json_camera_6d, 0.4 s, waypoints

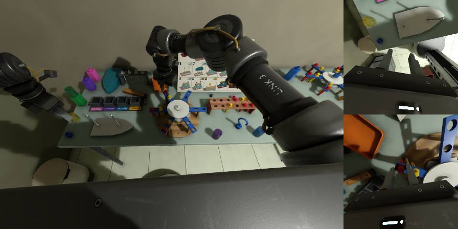R -35 -135 708, 0 54 84, 88 41 -26, 30. L -423 3 489, 0 54 84, 91 36 -22, 44. Base. Camera 1447, 0 -54 -84
{"right": {"position": [-0.035, -0.135, 0.708], "rotation": [0.484, -0.736, 0.473, 0.875, 0.407, -0.262], "gripper": 0.030}, "left": {"position": [-0.423, 0.003, 0.489], "rotation": [0.424, -0.764, 0.486, 0.906, 0.359, -0.224], "gripper": 0.044}, "base": [0.000, 0.000, 0.000]}

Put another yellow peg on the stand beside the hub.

{"right": {"position": [-0.021, -0.144, 0.688], "rotation": [0.484, -0.736, 0.473, 0.875, 0.407, -0.262], "gripper": 0.030}, "left": {"position": [-0.423, 0.003, 0.489], "rotation": [0.424, -0.764, 0.486, 0.906, 0.360, -0.224], "gripper": 0.044}, "base": [0.000, 0.000, 0.000]}
